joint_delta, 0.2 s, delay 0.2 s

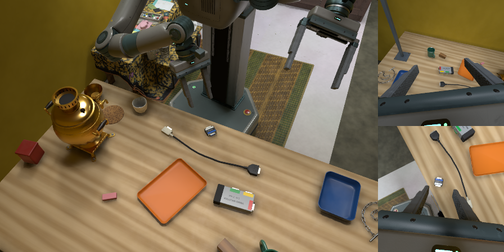R joints 69 -4 -68 110 -119 99 40, 462 217 158, 15 37 -92, 88 -46 -5, 66. L joints 73 125 -50 142 83 -49 -120, 403 539 399, 84 11 -53, 31 -91 29, 128. Torso joints 651. Camera 1051 617 988, -46 -36 -81, -57 82 -4

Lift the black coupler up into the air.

R583376362243625476478500 L500500502500502500500500
